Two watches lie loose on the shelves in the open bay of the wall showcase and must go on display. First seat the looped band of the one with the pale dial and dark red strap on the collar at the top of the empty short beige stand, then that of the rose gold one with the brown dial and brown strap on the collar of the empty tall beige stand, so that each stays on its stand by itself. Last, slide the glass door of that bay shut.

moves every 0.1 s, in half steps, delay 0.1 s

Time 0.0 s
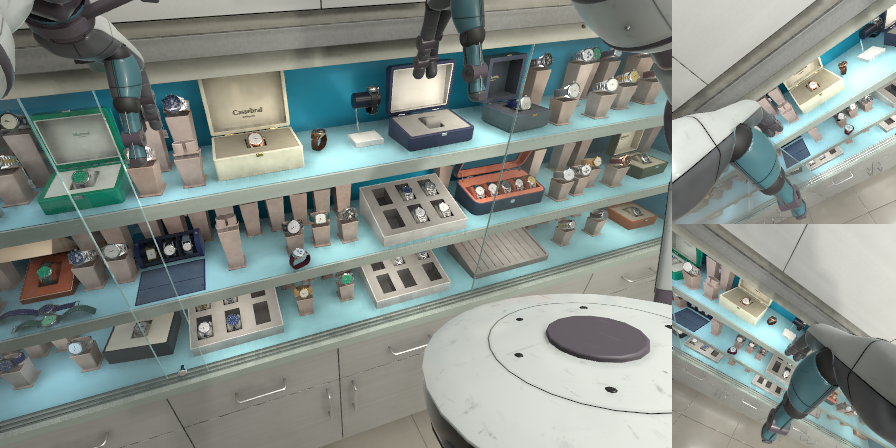C534 R539531386501600500468500595119t521486652i530630654m506630655e638545375 L426544372500600501531501405119t521514652i530370654m506370654e412539246

hold
Li499500500m500502500
Li497500500m500524498
Li494500500m500554482
Li493500499m502566454
Lm503547449
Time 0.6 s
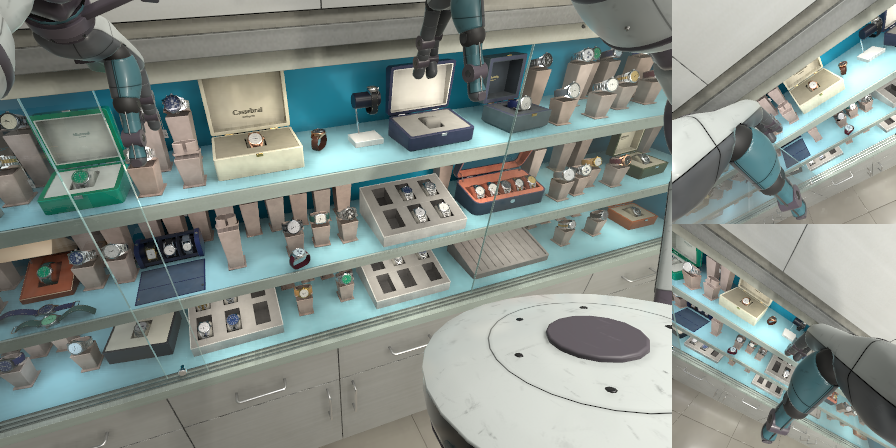C534 R539531386501600500468500595119t521486652i530630654m506630655e638545375 L426544372500600501531501405101t521514652i525371653m506413644e412539246

Lm502519464
Lm501505486
Lm500502492
Li499501500m500500494
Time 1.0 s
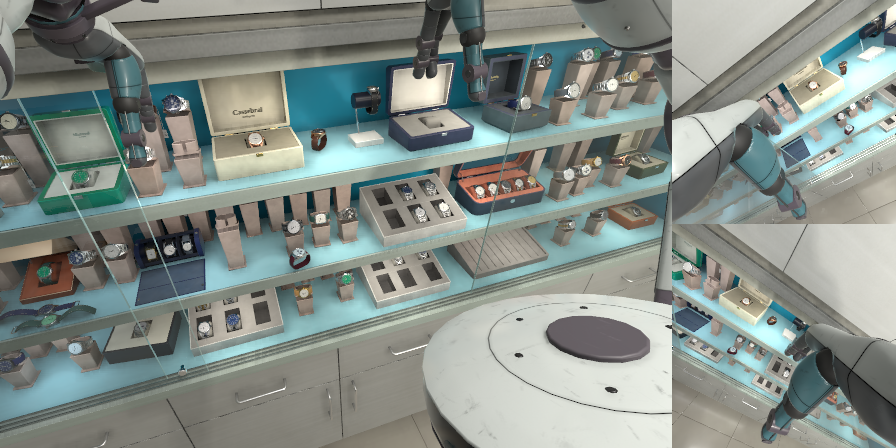C534 R539531386501600500468500595119t521486652i530630654m506630655e638545375 L426544372500600501531501405083t521514652i522374654m508445599e412539246

L505510507500502502500t500497501i499504501
L511528516499506504500t500493501i500506500
L520552531497512507500t500490501i500507499
L528572544497518507500t500489500i500508499
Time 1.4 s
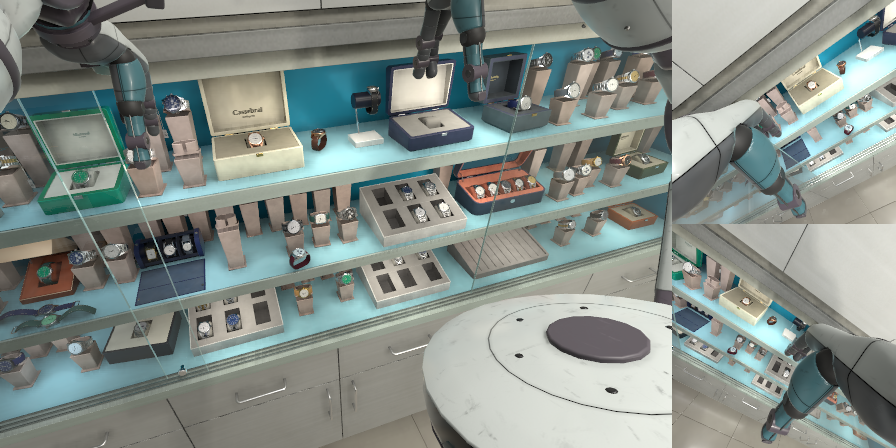C534 R539531386501600500468500595119t521486652i530630654m506630655e638545375 L427547374498600500529501404074t522508653i521382656m508445593e412539248

L534588555499524508500t500490500i500508499
L534598557500528510500t500490500i500504500
L534600557500532510500t500494500i500503500
L534600555500536510500t500499500i500502500
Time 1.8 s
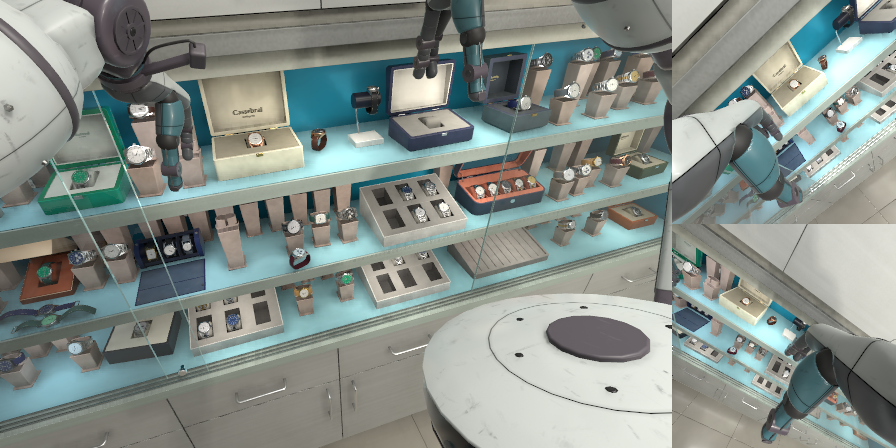C534 R539531386501600500468500595119t521486652i530630654m506630655e638545375 L434565385491600500512501401057t522495653i521390654m508445593e409542255

L536602555502538510500t500496500i500506500m500500499
L536602555502540510500t500498500i500501500m500501500
L536604553502540510500i500499500
L536604553502538510500m500500501
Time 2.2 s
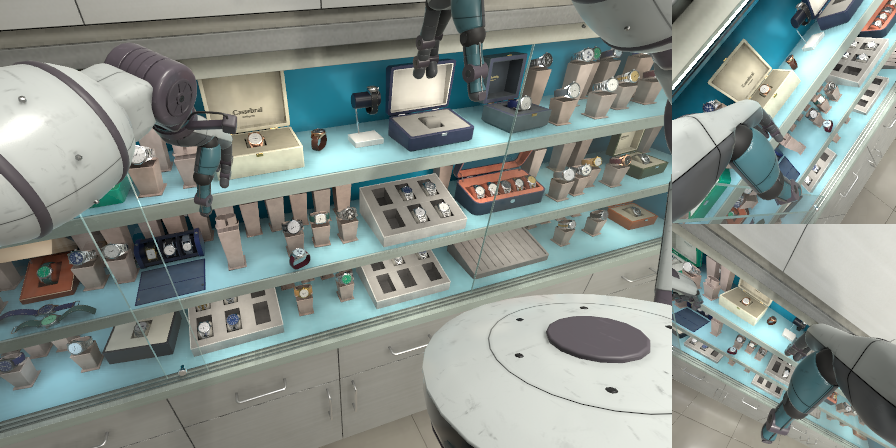C534 R539531386501600500468500595119t521486652i530630654m506630655e638545375 L440585396484599503486501401052t522492653i521394654m508446592e405547265

L538602554502536510500
L538600554500534512500
L540600556500532512500
L540602556500528512500
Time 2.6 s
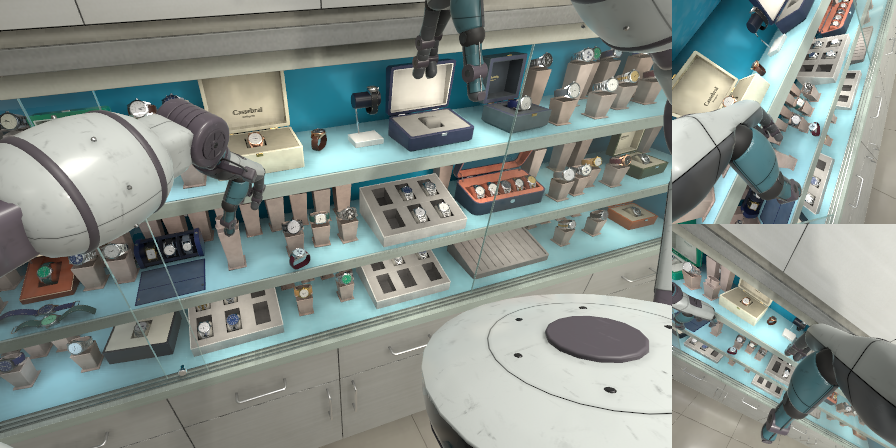C534 R539531386501600500468500595119t521486652i530630654m506630655e638545375 L447605406477597507463498407053t522492653i521392654m508446593e404550277

L540602556500528512500
L540600556500526514500
L541600558500524514500e513522587
L543600560500524514500e502548593
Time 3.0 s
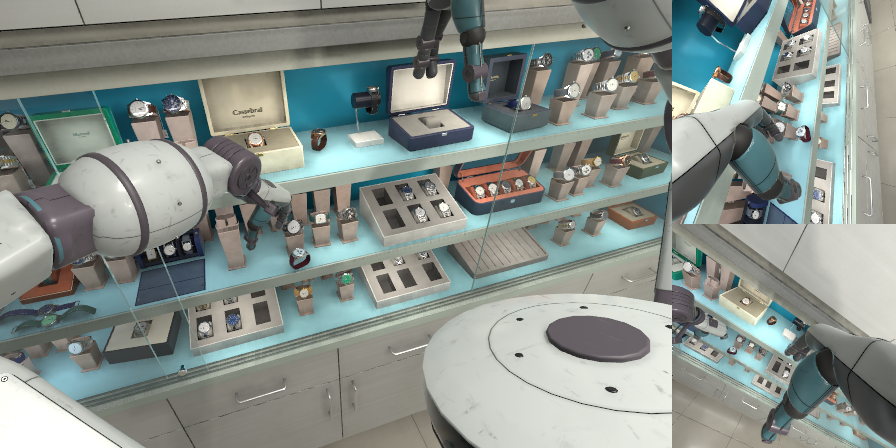C534 R539531386501600500469500595119t521486652i530630654m506630655e638545375 L454623416470595511449494414053t522492653i521392654m508446593e406552289

L543600560498524514500e493572597
L541600560498522514500e494580596
L541596560498520514500e496588594
L540596556498520514500e504588591
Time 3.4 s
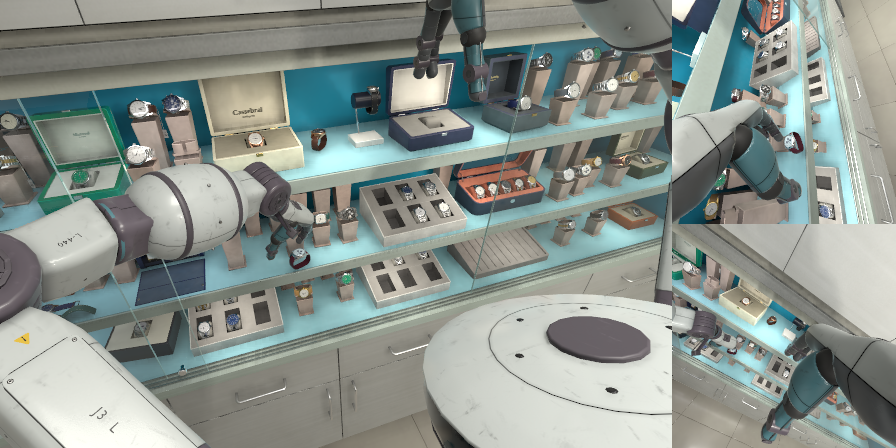C534 R539531386501600500468500595119t521486652i530630654m506630655e638545375 L463644430462591515436486425053t522492653i521392654m508446593e406568313

L537582550500516512500e505582576
L531566539500512510500e513558561
L521542527501508508500e513530538
L513526514501506504500
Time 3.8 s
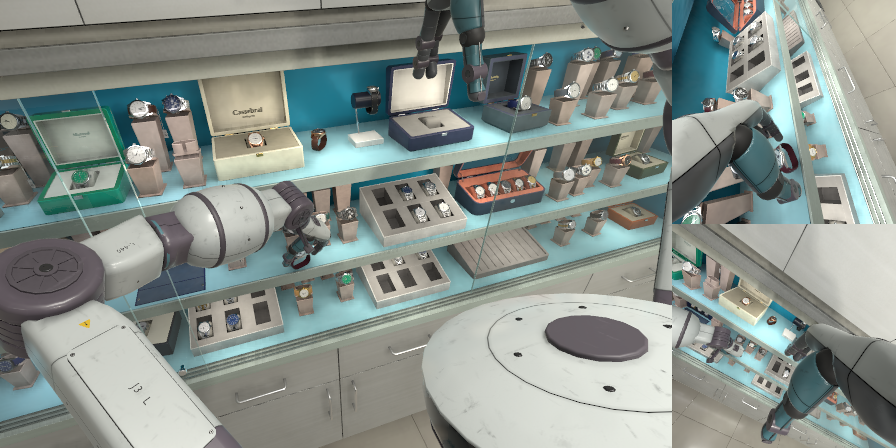C534 R539531386501600500468500595119t521486652i530630654m506630655e638545375 L469658439457588518431479431053t522492653i521392654m508446593e408579324

L503510508
L500504502
hold
hold
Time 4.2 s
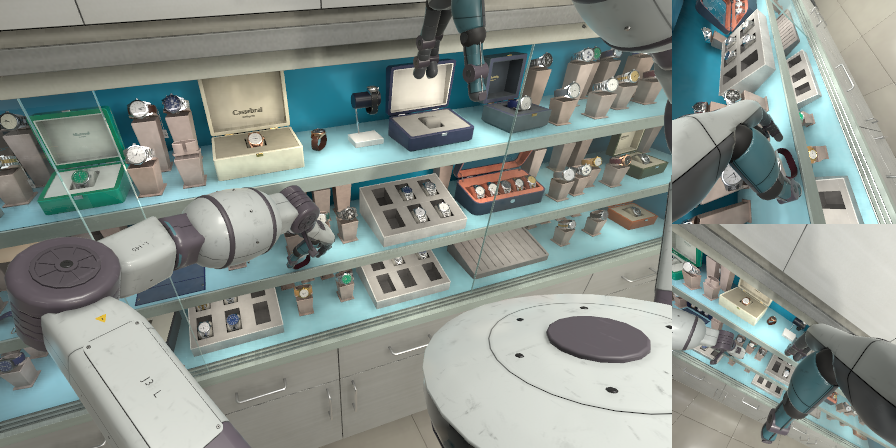C534 R539531386501600500469500595119t521486652i530630654m506630655e638545375 L470662441455587519429478433053t522492653i521392654m508446593e409580327

L498502502
L492504512500498502500
L481508522
L478516526502498502500
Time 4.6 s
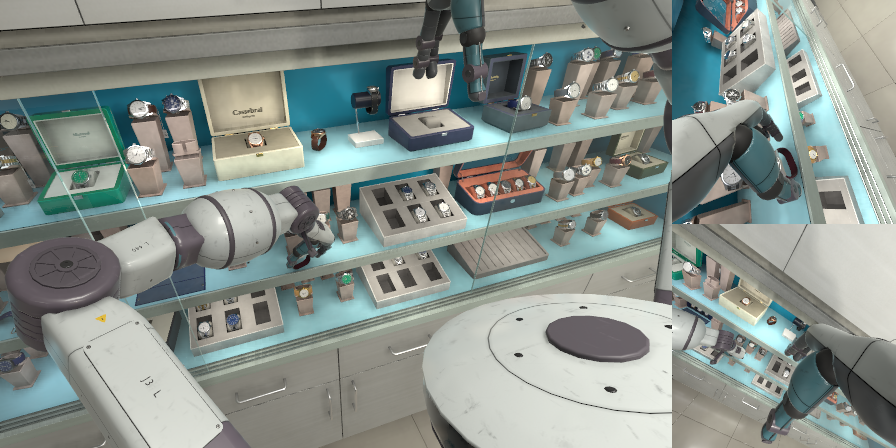C534 R539531386501600500468500595119t521486652i530630654m506630655e638545375 L469662442455587519430478432053t522492653i521392654m508446593e410581328

L480522526
L487520519
L492512512500500500500
L497504505
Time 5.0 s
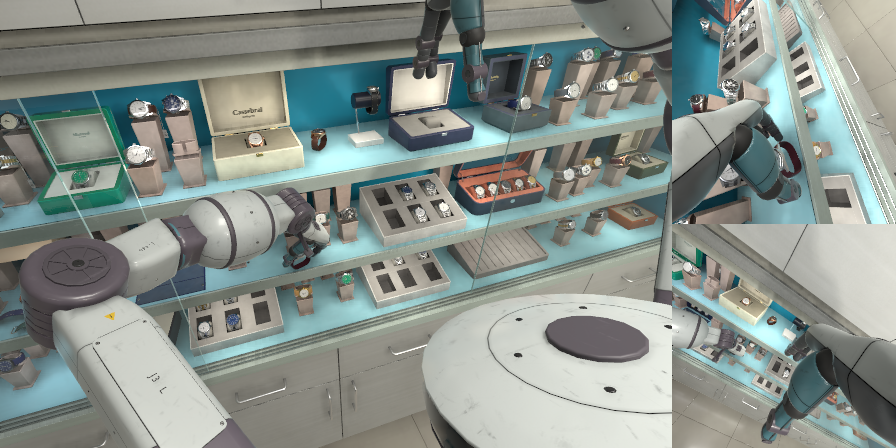C534 R539531386501600500468500595119t521486652i530630654m506630655e638546375 L466666446454587519430478432053t522492653i521392654m508446593e410583330

hold
hold
hold
hold
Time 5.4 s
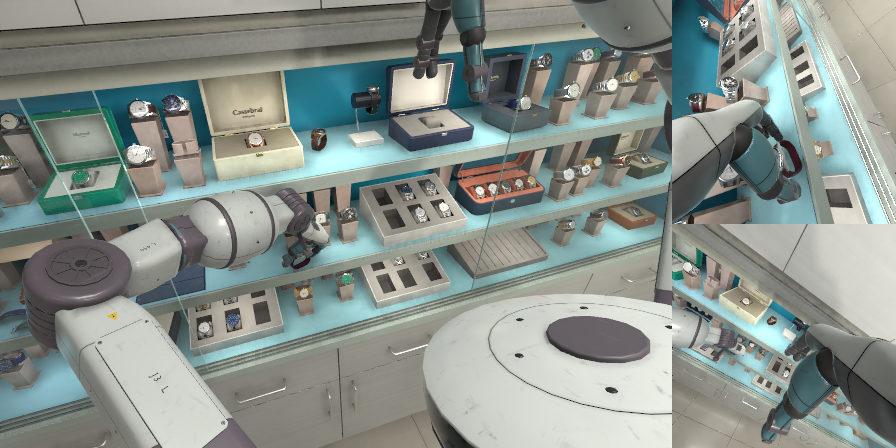C534 R539531386501600500468500595119t521486652i530630654m506630655e638545375 L466666447454587519430478432053t522492653i521392654m508446593e411583330

Lt500496500i500504500
Lt500495500i500506500
Lt500495500i500506500
Lt500495500i500505500
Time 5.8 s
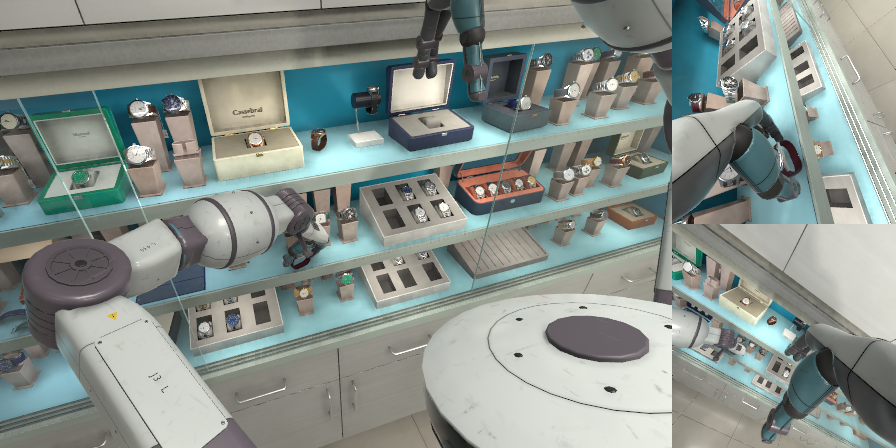C534 R539531386501600500468500595119t521486652i530630654m506630655e638546375 L466666447454587519430478432046t522488653i521398654m508446593e410583330

Lt500495500i500505500
Li500505500
Lt500496500i500505500
Lt500501500i500499500
Lt500495500i501505500m500500499
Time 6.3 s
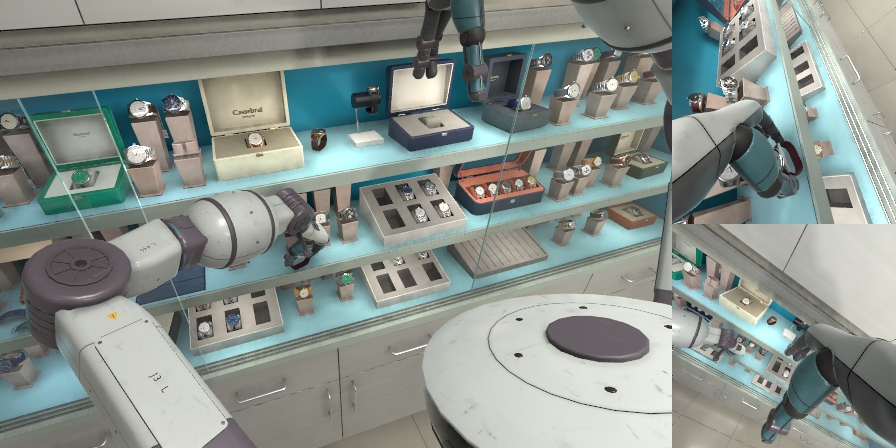C534 R539531386501600500468500595119t521486652i530630654m506630655e638546375 L466666447454587519430478432040t522484653i522402655m508445593e410583330

Lt500488499i501512499m500501496
Lt501483498i502517498
Lm500500496
Lt501482498i502517498m500500496
Lt501483498m500500496
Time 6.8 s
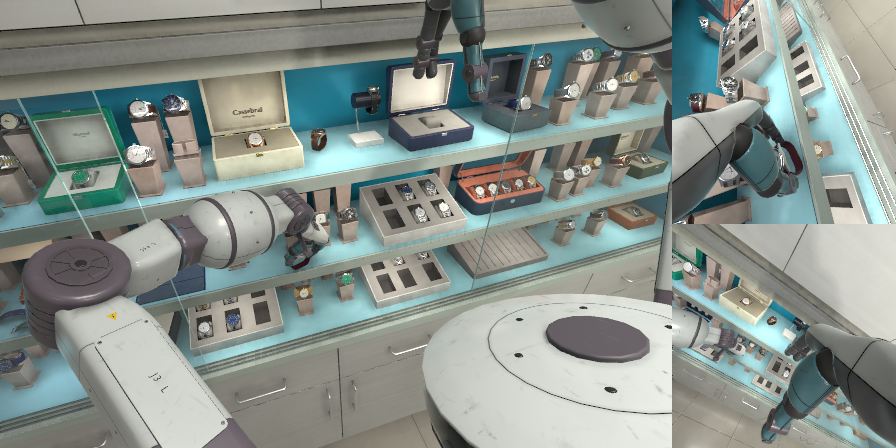C534 R539531386501600500468500595119t521486652i530630654m506630655e638546375 L466666447454587519430478432036t522482653i522404655m508446588e410583330

L497492496502500500500m500500496
L494478487504500501500m501500496
L483458471513502506500e474482456
L471442452522506510500m500500496e457478426
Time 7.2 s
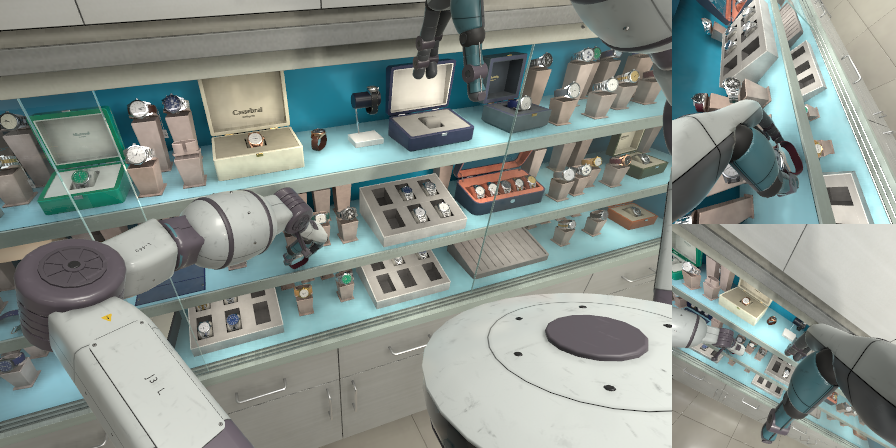C534 R539531387501600500468500595119t521486652i530630654m506630655e638545375 L464663445453585522430480431036t522482653i521404655m509446583e408581326

L461428438531508513500e444480402
L455424431535508514500e440490391
L453422431535508516500m500498498e442502388
L452420437536508518500e446512390
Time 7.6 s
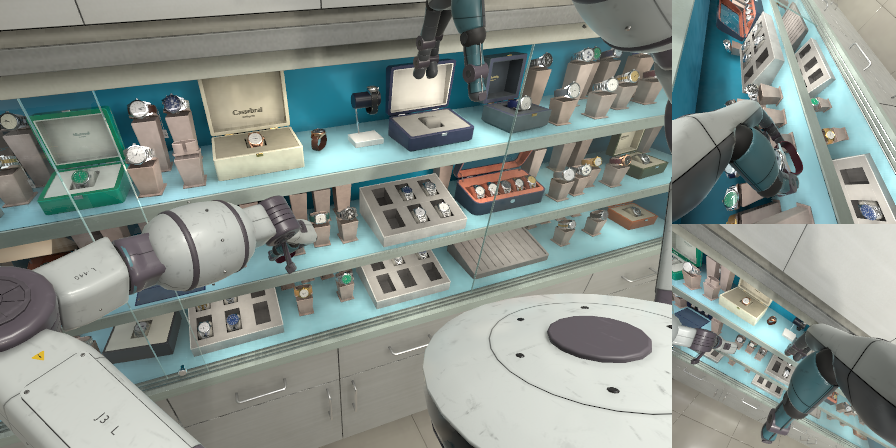C534 R539531386501600500468500595119t521486652i530630654m506630655e638545375 L456647433447573544428489432037t522482653i521404655m509445579e397579306

L454416443536508520500
L454414445536508520500
L456410447534508520500
L455410451534506520500e467532404
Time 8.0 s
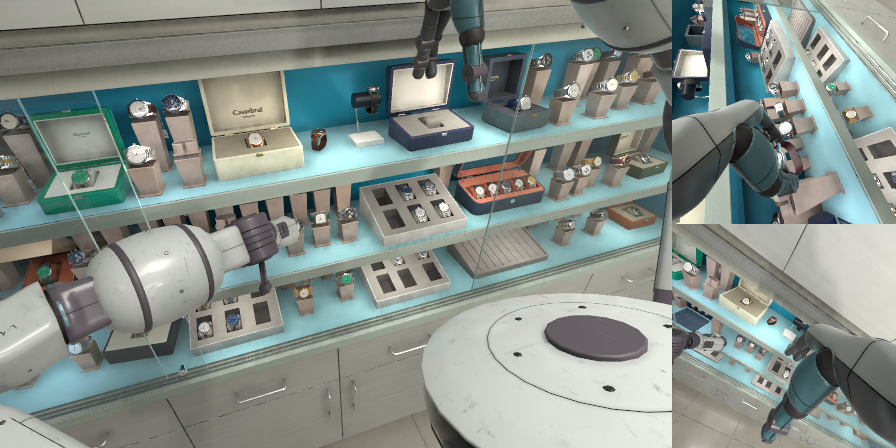C534 R539531386501600500468500595119t521486652i530630654m506630655e638546375 L446629422442552563425496434037t522482653i521404655m509444578e388583284

L454406459534506520500e473538413
L451408466534508520500
L451406474536510520500
L450406478536510520500
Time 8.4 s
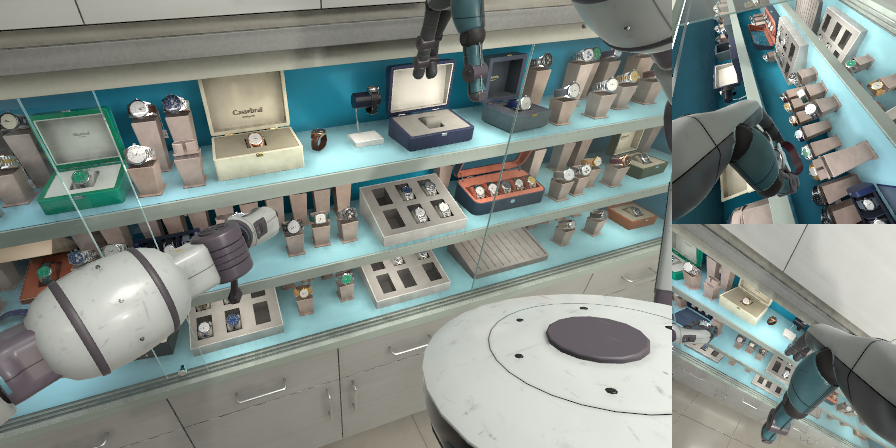C534 R539531386501600500468500595119t521486652i530630654m506630655e638546375 L438612416440531574422500437037t522482653i521404655m509444578e384588271

L447406485536508520500
L444406494538508518500
L442410504538508518500
L440412515536508520500
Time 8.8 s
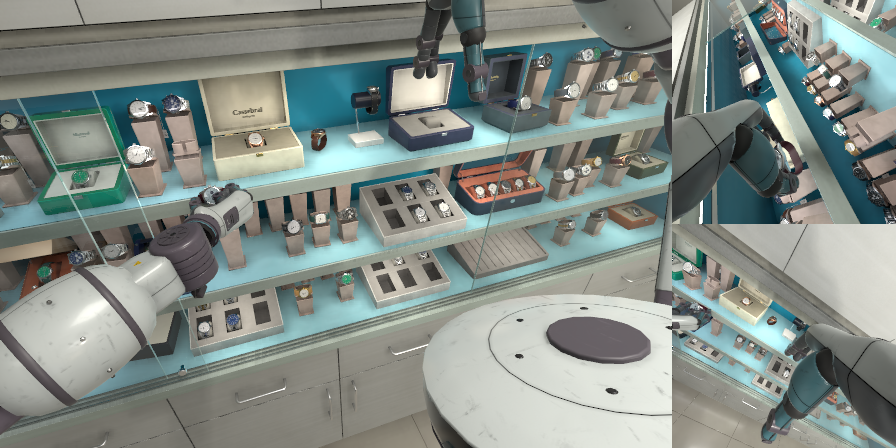C534 R539531386501600500468500595119t521486652i530630654m506630655e638546375 L426589414443500582418506443037t522482653i521404655m509444578e381598256

L439422523534508518500
L445434524529506517500
L459454521523506514500
L474470517514504510500
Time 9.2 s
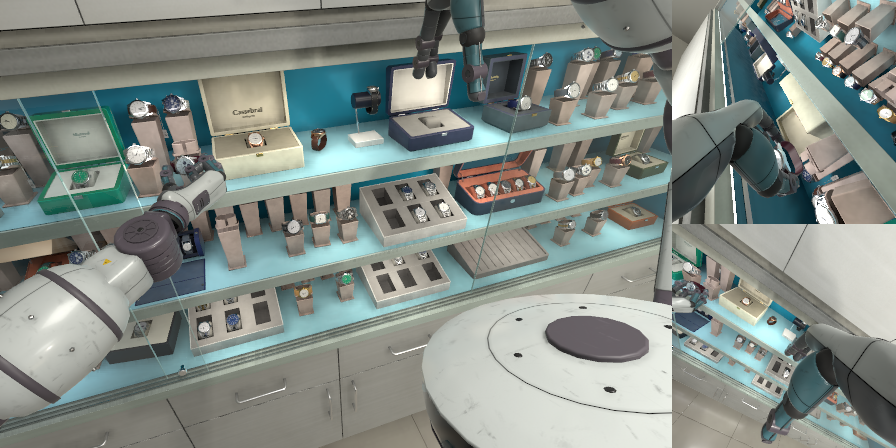C534 R539531386501600500468500595119t521486652i530630654m506630655e638546375 L417576417447479583415507448037t522482653i521404655m509444578e380601255

L485486509509502505500
hold
hold
L500498500
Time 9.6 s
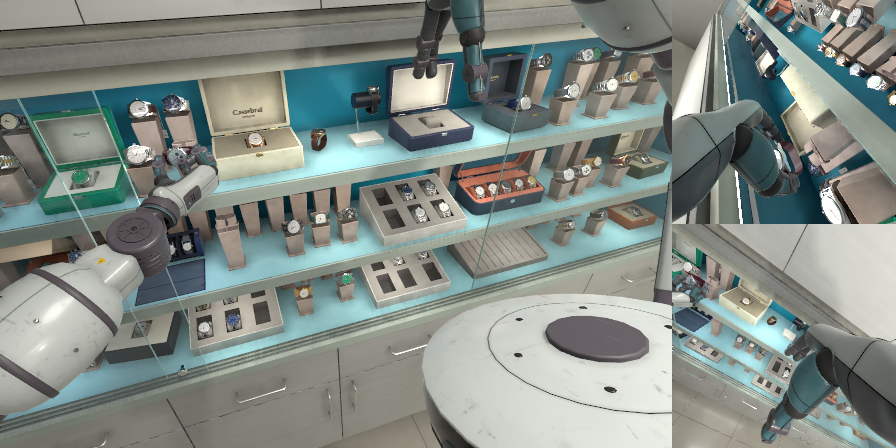C534 R539531386501600500468500595119t521486652i530630654m506630655e638546375 L414573419450473582414507449037t522482653i521404655m509444578e379604256

hold
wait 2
L497490517
L491482532502500502500e500500533
L490480546e499500543
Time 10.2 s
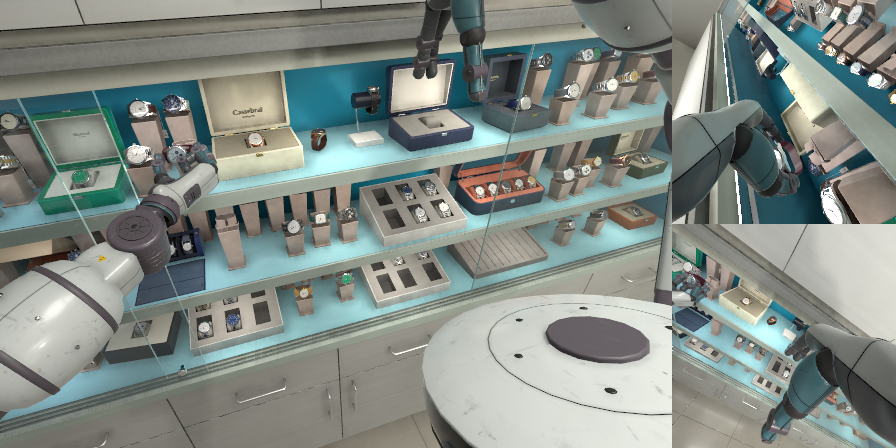C534 R539531386501600500468500595119t521486652i530630654m506630655e638545375 L413570421450472582414507449037t522482653i521404655m509444578e380603259

L487490551502502502500e501496542
L488492549e504494544
L487502543
L489508541
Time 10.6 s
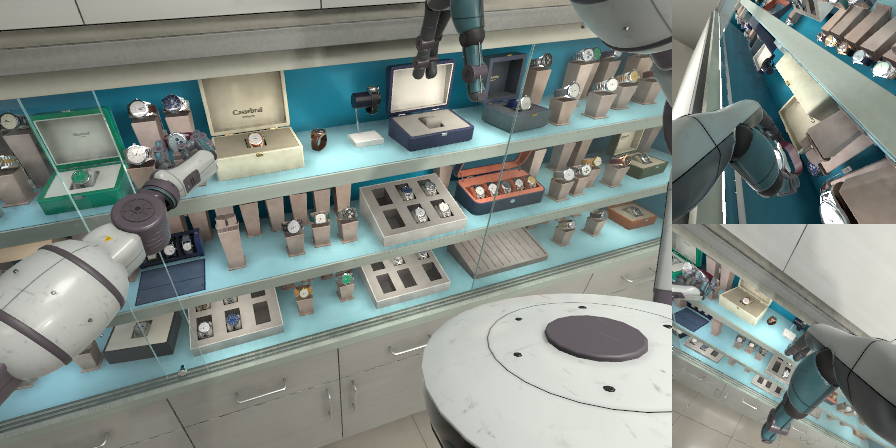C534 R539532386501600500469500595119t521486652i530630654m506630655e637546375 L411570431451472582414507450037t522482653i521404655m509444578e380603267

L488504539
L488510539
L490508536
L491508528
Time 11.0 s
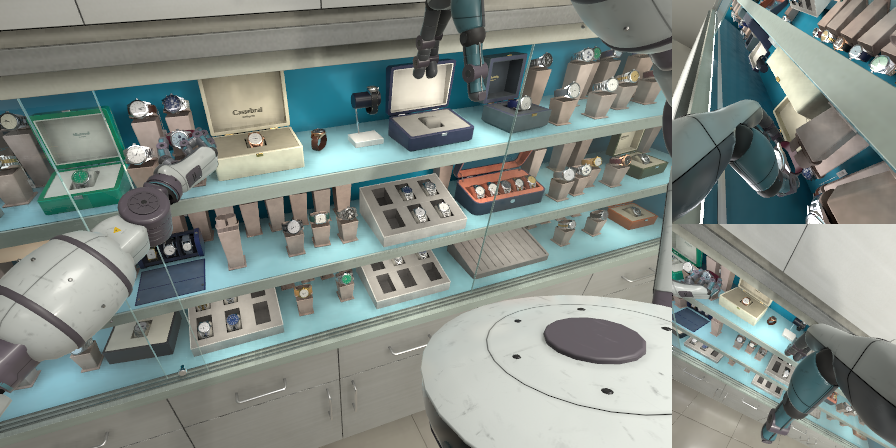C534 R539531386501600500468500595119t521486652i530630654m506630655e637546375 L408570438450471582414507450037t522482653i521404655m509444578e380604272

L495504517
L497502507
hold
L502502498
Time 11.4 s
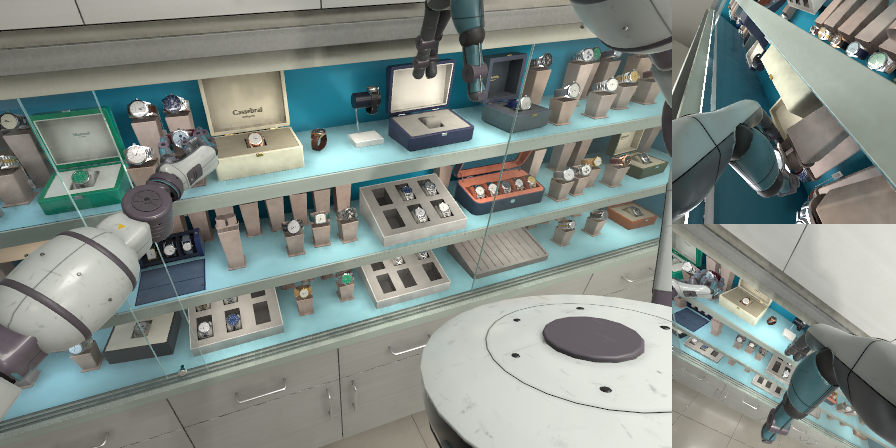C534 R539531386501600500468500595119t521486652i530630654m506630655e637546375 L408571441451471582414507450037t522482653i521404655m509444578e381605276

L500508498
L500512498
L500512498
L502514498
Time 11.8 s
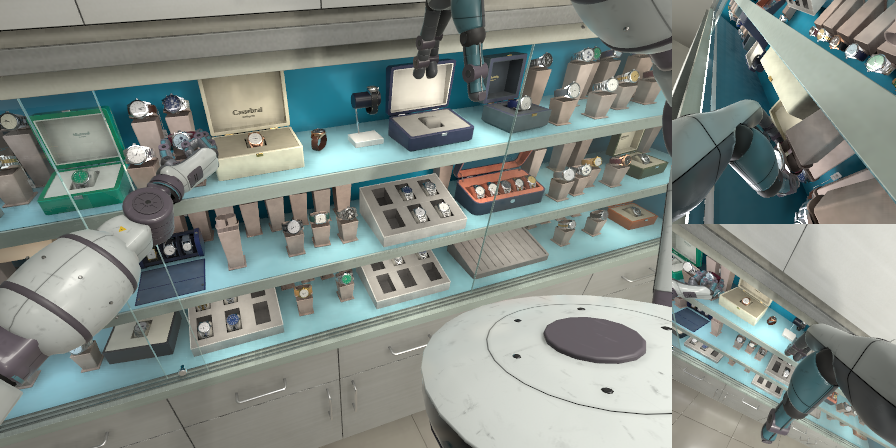C534 R539531386501600500468500595119t521486652i530630654m506630655e638546375 L408573441450471582414507450037t522482653i521404655m509444578e381606276

L502514498
L502516498
L500516498
L500516498
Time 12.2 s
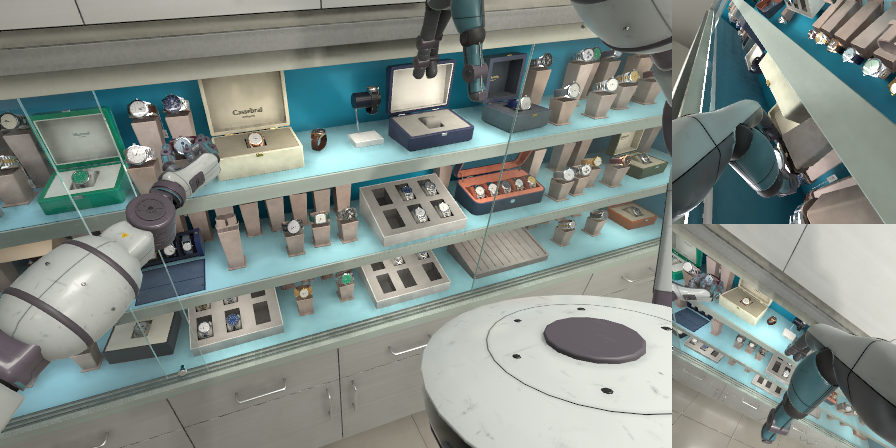C534 R539531386501600500468500595119t521486652i530630654m506630655e637546375 L408576441450471582414507450037t522482653i521404655m509444578e380607275

L500512498
L500508500
hold
hold
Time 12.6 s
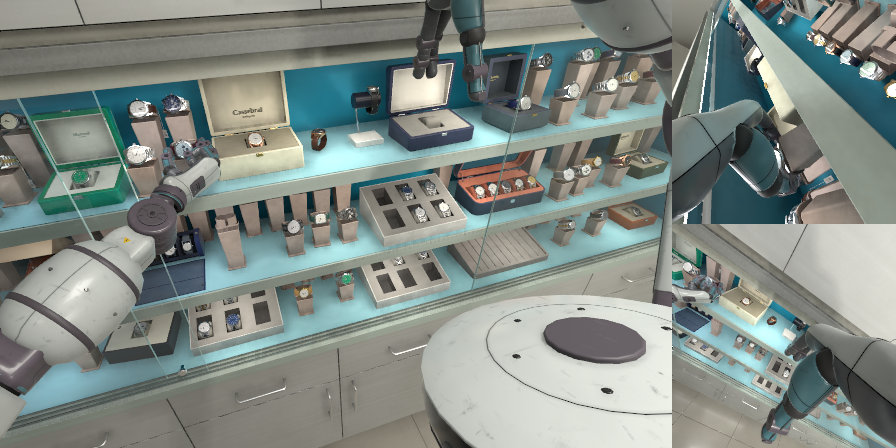C534 R539531386501600500468500595119t521486652i530630654m506630655e638546375 L408578440450471582414507450037t522482653i521404655m509444578e380609275

hold
Lt500487498i502513498
Lt500496500i501505500
Lt500501500i500499500
hold
Lt501501500i500499500
L500500500i500499500
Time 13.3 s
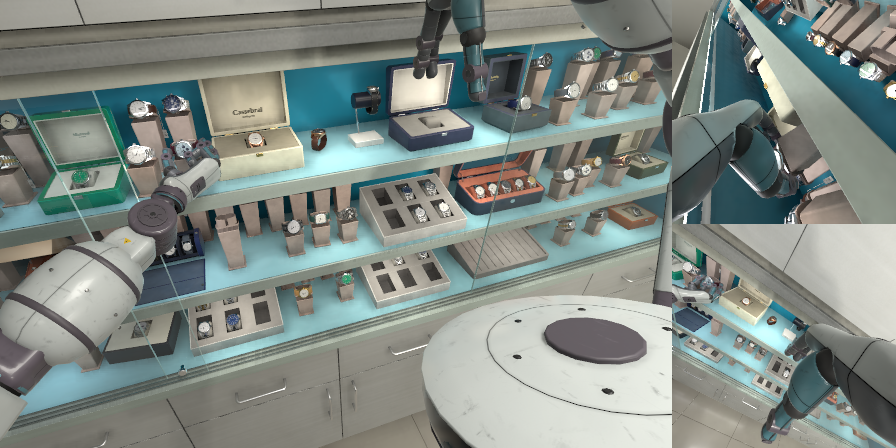C534 R539531386501600500468500595119t521486652i530630654m506630655e637546375 L408578440450471582414507450040t521484653i521402655m509444578e380609275

Lt501503500i500497500
Lt501505500i501494500m500501504
Lt500504500i500496500m500502508
Lt500501500i500498500m500502509
L502500498m500500509
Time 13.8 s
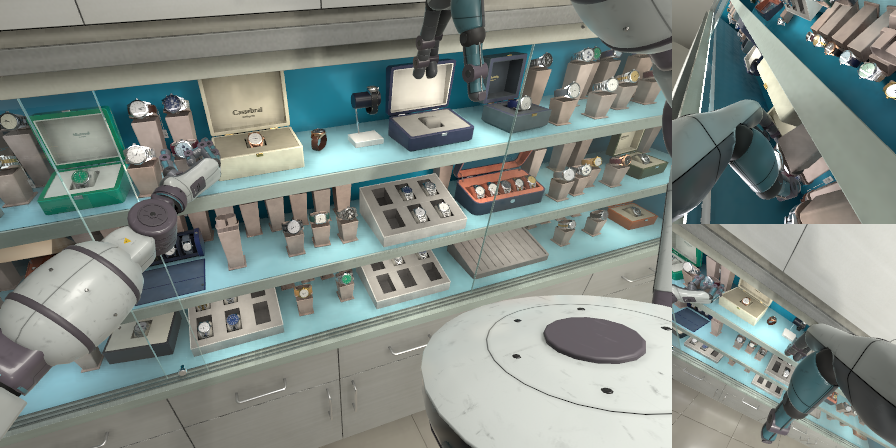C534 R539531386501600500468500595119t521486652i530630654m506630655e637546375 L408578440450471582414507450046t522488653i521397655m509446584e380609275

L505500485
L509498470m500499504
L512496453m500500502
L514494443
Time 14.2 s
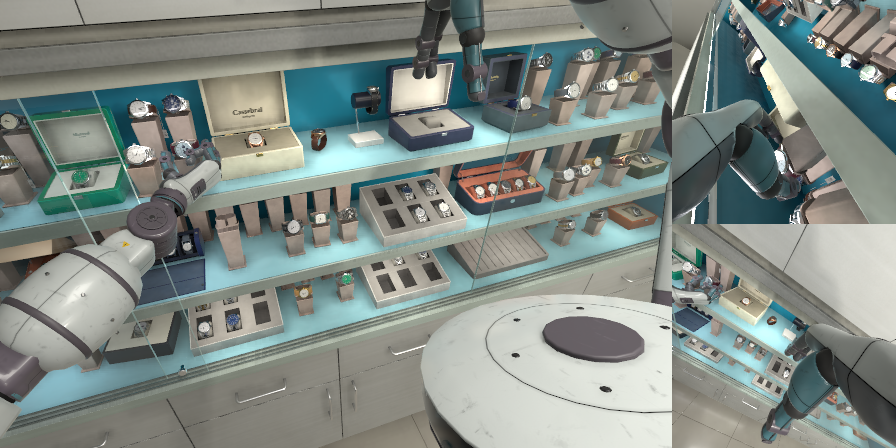C534 R539531386501600500468500595119t521486652i530630654m506630655e637546375 L409578437450471582414507450046t522487653i521397655m509445592e380609273

L518494438
L518494442
L516496453
L512498465
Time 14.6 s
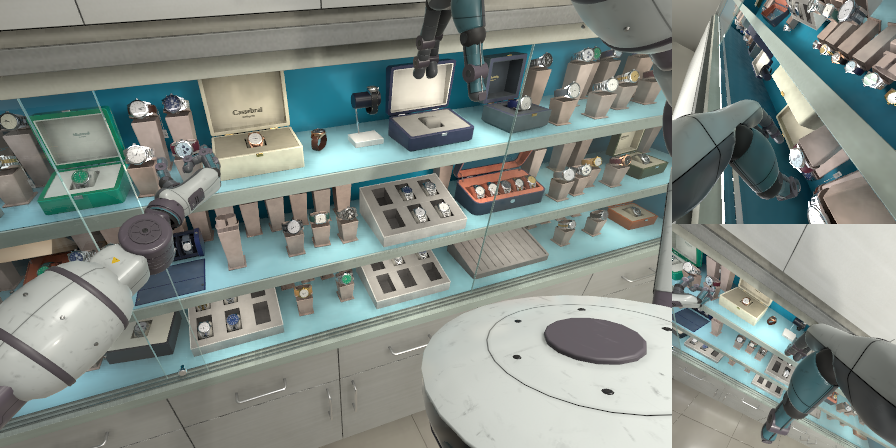C534 R539531386501600500468500595119t521486652i530630654m506630655e637546375 L413577424450471582414507450046t522487653i521397655m509446593e379608261

L505500481
hold
hold
hold
Rm500499500
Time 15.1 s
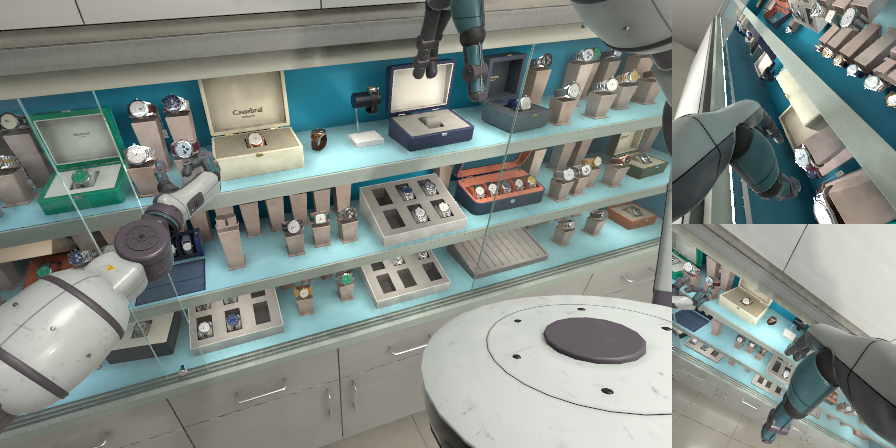C534 R539531386501600500468500595119t521486652i530630654m506630655e637546375 L414577421450471582414507450046t522487653i521397655m509446593e379608258

Ri497500500m500482500
Ri494500500m500450485
Ri493500499m502434457
Ri495500499m503448443
